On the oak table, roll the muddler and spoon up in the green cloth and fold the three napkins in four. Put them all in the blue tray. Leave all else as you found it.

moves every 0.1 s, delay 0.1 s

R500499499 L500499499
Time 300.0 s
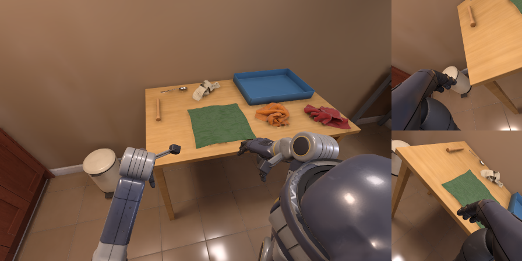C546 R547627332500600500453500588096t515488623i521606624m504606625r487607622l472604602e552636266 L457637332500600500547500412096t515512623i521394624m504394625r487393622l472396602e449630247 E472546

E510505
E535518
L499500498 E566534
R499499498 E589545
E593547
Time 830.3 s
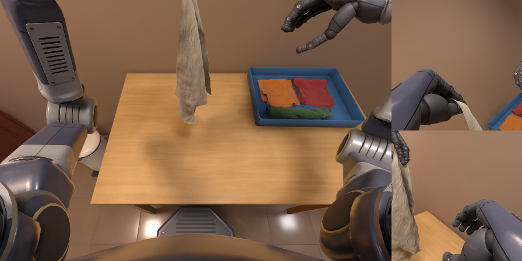C560 R556558344441581501459469586045t515517624i521577625m504577625r488577621l473579609e599596289 L495538348560575529466556425000t514452624i522448626m504451625r487453621l472451610e426588310 E500560

hold
R498503498499502502500 L499499500500500502500
R498507497498504503500t500501500i500499500m500499500r500499500l500499500 L500499501501500504500
R498511496497506503500 L501499502501500506500
R497514496497507504500t500502500i500500501 L502499503501501507500
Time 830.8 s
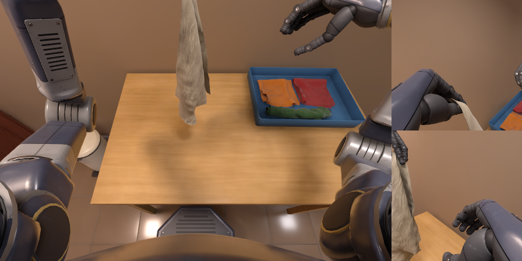C560 R555560343439580502462469587045t515517624i521577625m504577625r488577621l473579609e598598288 L495538349557577529464555425000t514452624i522448626m504451625r487453621l472451610e426586311 E500560

R496515495497507505500t500501500i500499500 L502499504502501508500
R496517495496508506500t500501500 L502499505502500510500
R495519495496509507500m500499500 L502498505502500511500
R495520495496510507500r500499500l500499500 L503498505503501511500
R495521495496511507500 L503499505503501511500
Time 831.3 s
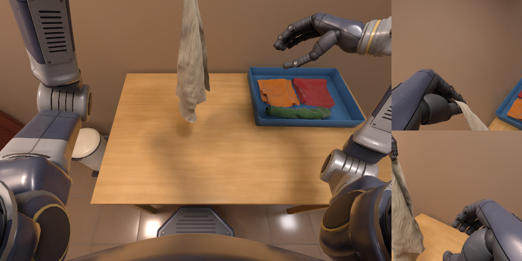C560 R553569342432573506479473594042t515518624i521575625m504576625r488577621l473579609e593609280 L496538352544585531454550427000t514452624i522448626m504451625r487453621l472451610e426578314 E500560

R495521495496511507500t500501500r500499500 L503499505504501512500t505473487
R494520495497510508500i500499500 L503498505504501512500
R494520495498509508500i500500501r500499500l500499500 L503499505503501511500
R495519495498509507500t500505499i500498500m500498500 L503500505504500511500
R494518496498510507500t500501500i500499500m500499500r500499500l500498500 L503499504504500511500
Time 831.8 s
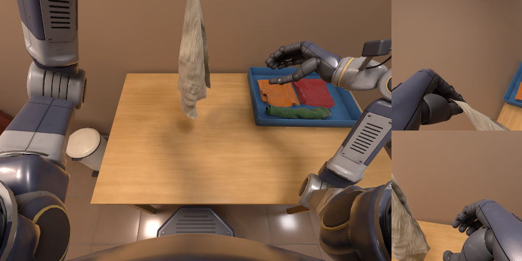C560 R550581340424563516502478597041t515519624i521575625m504575625r488575621l473578609e581623268 L497538356525590535442543431000t514452624i522447626m504451625r487453621l472451610e427569317 E500560

R493519496497510508500m500499500r500499500 L503499504504501512500
R493520496497511508500t500499500i500499500r500498500 L503500505504501514500
R493521497498512509500t500504500i500497500m500499500 L503501506504501515500
R492522497499512510500t500501500i500498500m500498500l500499500 L503502506505501515500
R491522496499512510500t500505500i500497500r500499500 L504502505505502515500e504483501
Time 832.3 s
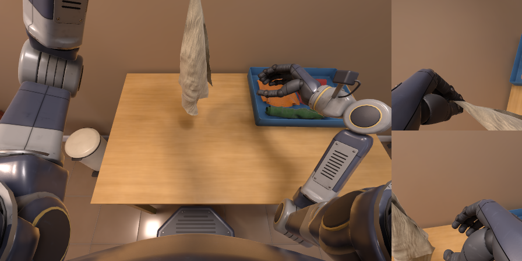C560 R547592339419551530526484595037t515521624i521573625m504574625r488573621l473576609e564631253 L498539360502591542431532434000t514452624i522447626m504451625r487453621l472451610e430560318 E500560

R491521496499512509500t499500500i500499500m500498500r500498500l499498500 L504502505505502515500e502484500
R492520496499511509500t500499500e464497467 L503502505505502514500
R493518497500510509500t500499500i500499500m501500500l500498500 L503502505505503512500
R494516497500509507500m500499500 L503502504505503511500
R494514497500508506500m501500500r500499500l500498500 L502503502504502510500
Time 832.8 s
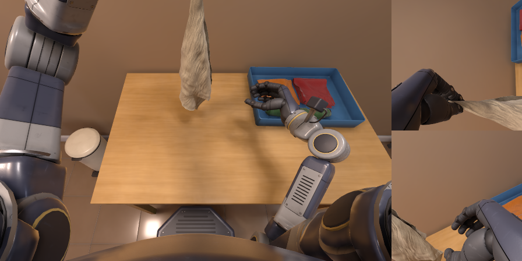C560 R543603339420537547548493587033t515523624i521570625m504571625r488571621l472574609e542631233 L499540364480584551422518440000t514451624i522447626m504451625r487453621l472451610e432551318 E500560

R496509498500506504500t500505499i500497499m500498499 L502502501503501507500
R498505498500503502500t500501500i500499500m500498500 L501501501501501504500
R499502499500501501500t500504500i500497500m500499500
Rt501508499i500496500m500498500
Rt500499500i500501500m499500500
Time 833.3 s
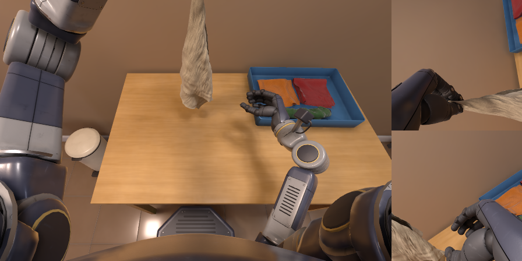C560 R541607339422531555557496582028t515525624i521568625m504569625r488570621l472572609e534628226 L500541366471579555419510442000t514451624i522447626m504451625r487453621l472451610e433550319 E500560

hold
Rm500501500
hold
L500499498
hold
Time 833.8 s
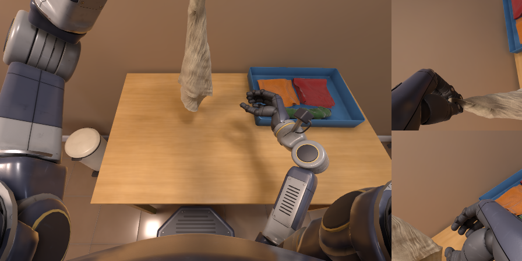C560 R541607339422531555556496582029t515525624i521569625m504570625r488570621l472572609e534628226 L500541366472579555419511442000t514451624i522447626m504451625r487453621l472451610e433550319 E500560

hold
hold
hold
hold
hold
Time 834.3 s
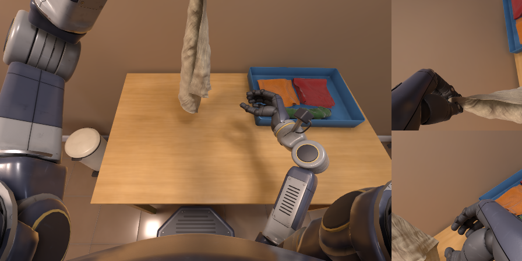C560 R541607339422531555556496582030t515524624i521569625m504570625r488570621l472572609e534628226 L500541366472579555419511442000t514451624i522447626m504451625r487453621l472451610e433550318 E500560

hold
hold
hold
hold
hold
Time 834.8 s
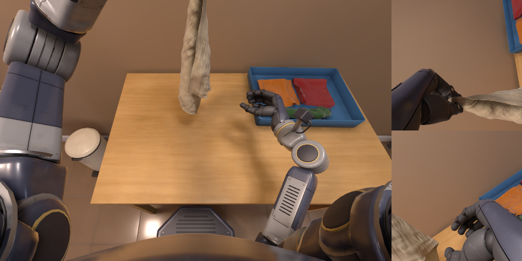C560 R541607339422531555556496582030t515524624i521569625m504570625r488570621l472572609e534628226 L500541366472579555419511442000t514451624i522447626m504451625r487453621l472451610e433550318 E500560

hold
hold
hold
hold
hold
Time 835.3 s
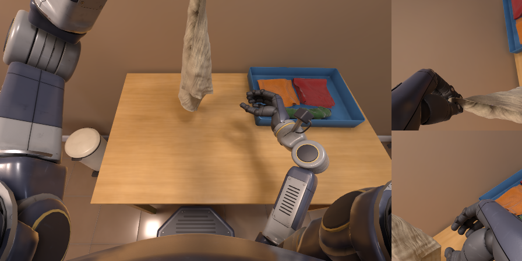C560 R541607339422531555556496582030t515524624i521569625m504570625r488570621l472572609e534628226 L500541366472579555419511442000t514451624i522447626m504451625r487453621l472451610e433550318 E500560

hold
hold
hold
hold
hold
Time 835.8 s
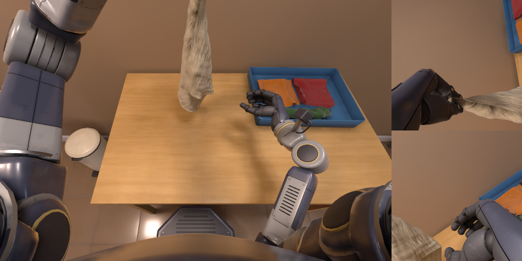C560 R541607339422531555556496582030t515524624i521569625m504570625r488570621l472572609e534628226 L500541366472579555419511442000t514451624i522447626m504451625r487453621l472451610e433550318 E500560

hold
hold
hold
hold
hold
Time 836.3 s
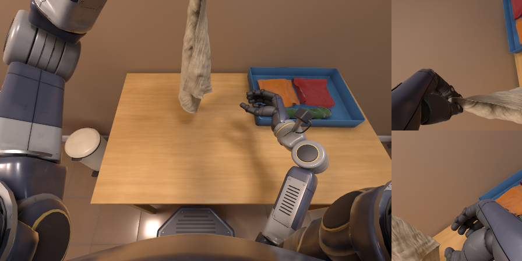C560 R541607339422531555556496582030t515524624i521569625m504570625r488570621l472572609e534628226 L500541366472579555419511442000t514451624i522447626m504451625r487453621l472451610e433550318 E500560

hold
hold
hold
hold
hold
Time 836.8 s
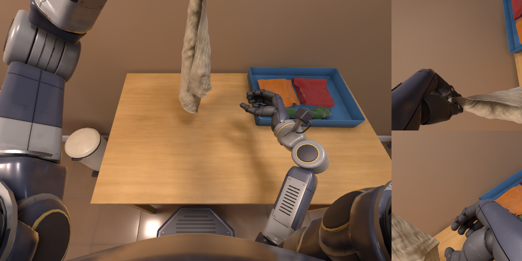C560 R541607339422531555556496582030t515524624i521569625m504570625r488570621l472572609e534628226 L500541366472579555419511442000t514451624i522447626m504451625r487453621l472451610e433550318 E500560

hold
hold
hold
hold
hold
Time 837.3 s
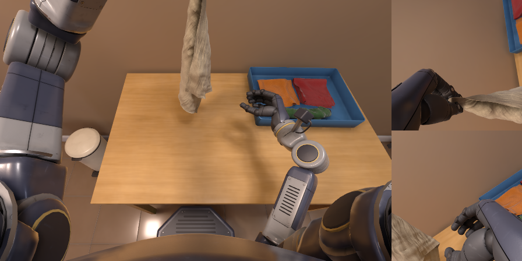C560 R541607339422531555556496582030t515524624i521569625m504570625r488570621l472572609e534628226 L500541366472579555419511442000t514451624i522447626m504451625r487453621l472451610e433550318 E500560

hold
hold
hold
hold
hold
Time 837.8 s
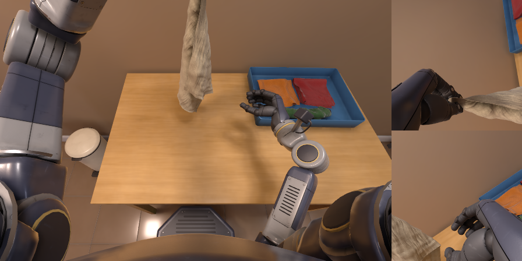C560 R541607339422531555556496582030t515524624i521569625m504570625r488570621l472572609e534628226 L500541366472579555419511442000t514451624i522447626m504451625r487453621l472451610e433550318 E500560

hold
hold
hold
hold
hold
hold
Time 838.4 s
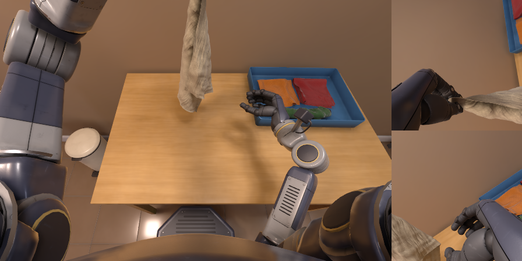C560 R541607339422531555556496582030t515524624i521569625m504570625r488570621l472572609e534628226 L500541366472579555419511442000t514451624i522447626m504451625r487453621l472451610e433550318 E500560

hold
hold
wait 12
R500500499 L500499498501503501500
R501500500500499501500 L499499497501506501500
R501500501 L498500496501508501500
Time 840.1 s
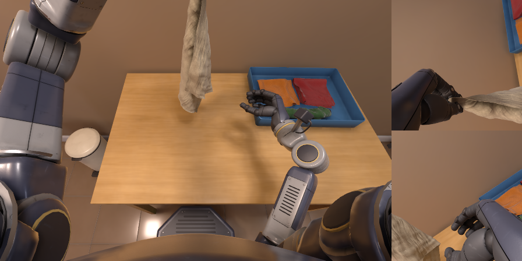C560 R541607339422531555556496582030t515524624i521569625m504570625r488570621l472572609e534628226 L500541366472578556418510444000t514451624i522447626m504451625r487453621l472451610e433550318 E500560

R501501502501498501500 L498500496501510502500
R501501503 L498500496501512502500
R502500503500498501500 L498499496501513502500
R502501503500497501500 L497499496501514502500
R502501503500497501500 L497500496501515502500
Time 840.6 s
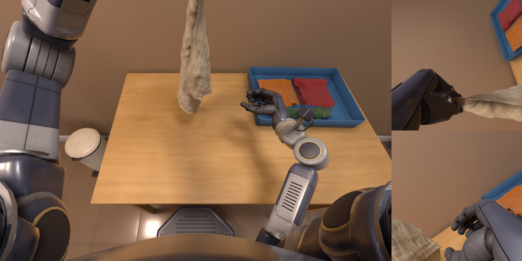C560 R542608341420530552554497584030t515524624i521569625m504570625r488570621l472572609e537629228 L500541365482576562408509462000t514451624i522448626m504451625r487453621l472451610e429554318 E500560

R501501503500498501500 L497500496502514502500
R501501503500498501500 L498500495502513502500
R500501502500497501500 L498499496501513502500
R500501502501498501500 L497499496501513502500
R500500503501498502500 L497500496501514501500
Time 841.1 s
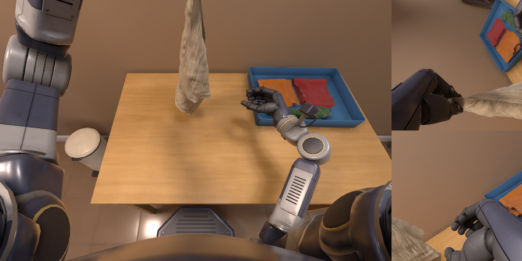C560 R542609343417528547549498587030t515524624i521569625m504570625r488570621l472572609e541630232 L499541363496574567401505488000t513451624i522448626m504451625r487453621l472451610e425558317 E500560

R500501503500497502500 L497500496502514501500
R499501503500497502500 L497500497502514501500
R499501503501498502500 L497500496501515502500
R498501502501498502500 L498499496501514502500
R499501502500498502500 L498499497502513501500
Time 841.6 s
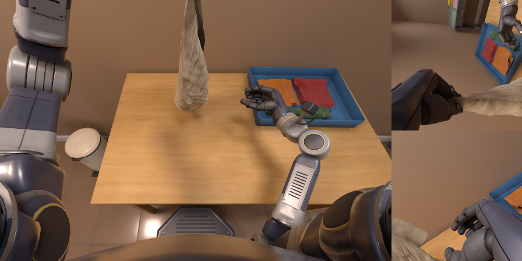C560 R542609345413524544545499589030t515524624i521569625m504570625r488570621l472572609e544631234 L498541362513572568401503516000t513451624i522448626m504451625r487453621l472451610e424563316 E500560

R499501502500498502500 L498500497502511501500
R499500502501498501500 L498500497501509501500
R499500501501499501500 L499499497500507500500e497499499
L500499498500505500500
hold
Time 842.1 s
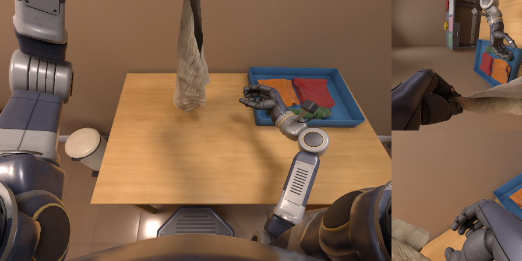C560 R541610346411521541542499591030t515524624i521569625m504570625r488570621l472572609e545631236 L497541361525571566406501535000t513451624i522448626m504451625r487453621l472451610e423564316 E500560

hold
hold
hold
hold
hold
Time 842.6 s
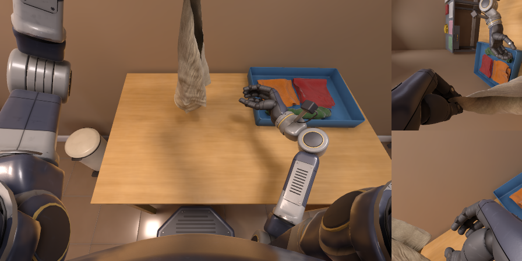C560 R541610346411521541542500591030t515524624i521569625m504570625r488570621l472572609e545631236 L498541361526571565407501537000t513451624i522448626m504451625r487453621l472451610e423563316 E500560

hold
hold
hold
hold
hold
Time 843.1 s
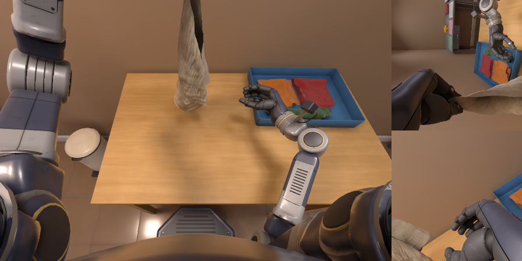C560 R541610346411521541542500591030t515524624i521569625m504570625r488570621l472572609e545631236 L498541361526571565407501537000t513451624i522448626m504451625r487453621l472451610e423563316 E500560

hold
hold
hold
hold
L500500498501500500500
hold
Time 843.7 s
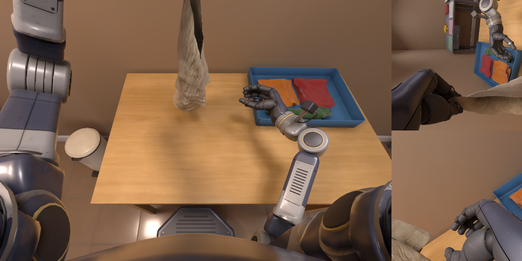C560 R541610346411521541542500591030t515524624i521569625m504570625r488570621l472572609e545631236 L498541361526571566407501537000t513451624i522448626m504451625r487453621l472451610e423563316 E500560

hold
L499499499
hold
hold
hold
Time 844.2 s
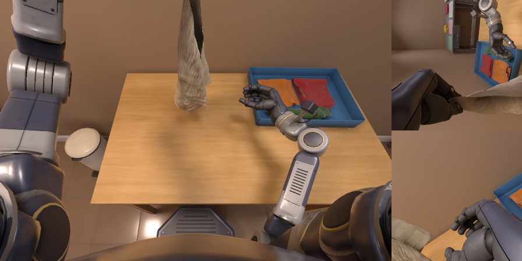C560 R541610346411521541542500591030t515524624i521569625m504570625r488570621l472572609e545631236 L497541361526570566407500537000t513451624i522448626m504451625r487453621l472451610e423564316 E500560

hold
hold
hold
hold
hold
L500499499498498499500
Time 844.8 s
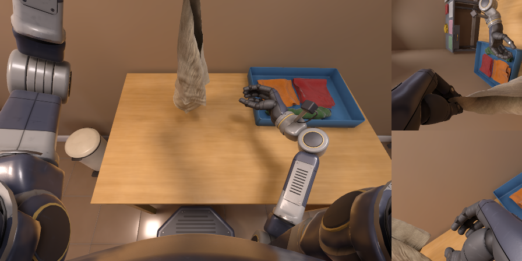C560 R541610346411521541542500591030t515524624i521569625m504570625r488570621l472572609e545631236 L497541361526570566407500537000t513451624i522448626m504451625r487453621l472451610e423564316 E500560

L500499499495495497500
L500498499493493496500
L500498499492492496500
L500498499492491495500
L500498499491490493500
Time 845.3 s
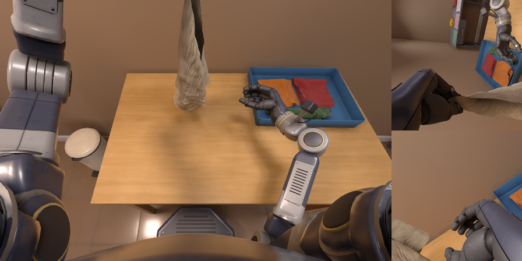C560 R541610346411521541542500591030t515524624i521569625m504570625r488570621l472572609e545631236 L497540361524575561404509527000t513452624i522448626m504451625r487453621l472451610e423564316 E500560

L499498499490490492500
L499498499490489492500
L499498500490489491500
L498498500490489490500
L498498499490489490500
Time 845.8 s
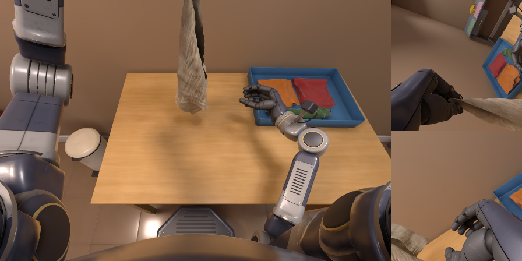C560 R541610346411521541542500591030t515524624i521569625m504570625r488570621l472572609e545631236 L497540361525582551404526504000t514452624i522448626m504451625r487453621l472451610e423566315 E500560

L498498499490489489500
L498498499491490489500
L498499500492490490500
L499499499493491490500
L499499499493492490500
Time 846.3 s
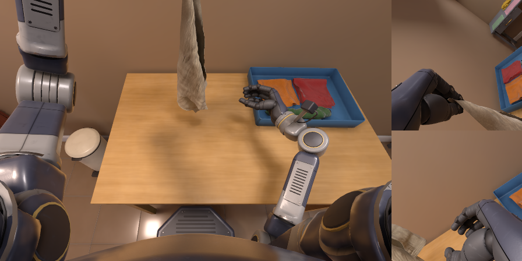C560 R541610346411521541542500591030t515524624i521569625m504570625r488570621l472572609e545631236 L496540361532585541413544478000t514452624i522448626m504451625r487453621l472451610e422571314 E500560

L499499498493492491500
L499500499494493492500
L498499498494493492500
L498500498493493491500
L498500498493493490500
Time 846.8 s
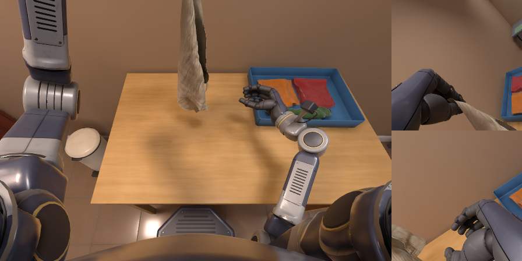C560 R541610346411521541542500591030t515524624i521569625m504570625r488570621l472572609e545631236 L496539361541584536426554460000t514452624i522448626m504451625r487453621l472451610e421576313 E500560

L498500498493493489500e497512495
L498500497494493489500
L498500496494493489500
L498500496495494489500
L499500497496495490500
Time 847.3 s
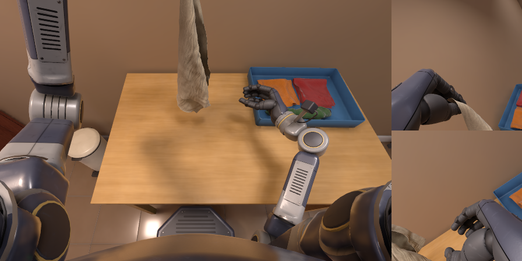C560 R541610346411521541542500591030t515524624i521569625m504570625r488570621l472572609e545631236 L495539360554578532445561443000t514452624i522448626m504451625r487453621l472451610e421583310 E500560

L499500497497495490500
L499500496498496491500
L499500496498497493500
L499500497498497494500
L499500498499498495500
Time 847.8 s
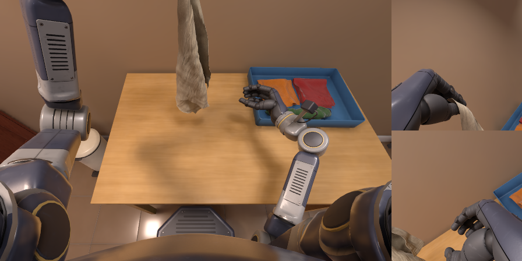C560 R541610346411521541542500591030t515524624i521569625m504570625r488570621l472572609e545631236 L495539359564569532461566436000t514452624i522448626m504451625r487453621l472451610e422591307 E500560

L500500498500499497500
hold
hold
hold
hold
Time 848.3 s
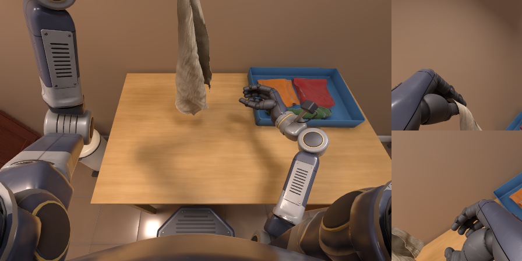C560 R541610346411521541542500591030t515524624i521569625m504570625r488570621l472572609e545631236 L495540358567566533466567434000t514452624i522448626m504451625r487453621l472451610e422593306 E500560

hold
hold
hold
hold
hold
